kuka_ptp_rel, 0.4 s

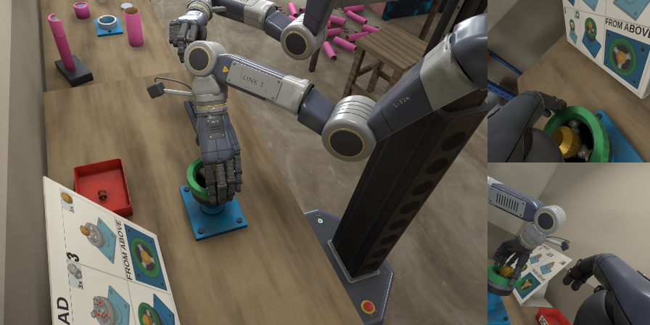R joints 54 16 -1 71 84 -113 -87, 397 -293 207, 30 69 -65, 42 52 74, 54, tips 15 12 125, 24 81 125, 6 82 125, -10 40 66, -22 39 59. L joints -43 37 -3 56 -28 -116 124, 433 -7 122, 0 0 -100, -9 -100 0, 96, tips 15 19 119, 21 -111 122, 5 -113 122, -12 -113 118, -28 -110 98. Torso joints 727. Base. Camera 578 496 761, -26 -61 -75, -94 33 6

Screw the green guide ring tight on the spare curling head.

R: PTP_REL {A1 0.02, A2 0.06, A3 0.00, A4 -0.10, A5 -0.01, A6 -0.02, A7 -0.03}
R: GRIP(54.6)
L: PTP_REL {A1 -0.04, A2 -0.02, A3 -0.01, A4 -0.09, A5 0.03, A6 0.06, A7 0.09}
L: GRIP(91.3)
L: SET_thumb({thumb_x -0.1, thumb_y -11.3, thumb_z 5.2})
L: SET_index({index_x -0.2, index_y 12.3, index_z 6.4})
L: SET_middle({middle_x -0.9, middle_y 10.9, middle_z 2.8})
L: SET_ring({ring_x 0.0, ring_y 11.1, ring_z 3.8})
L: SET_little({little_x 0.5, little_y 8.1, little_z 5.1})
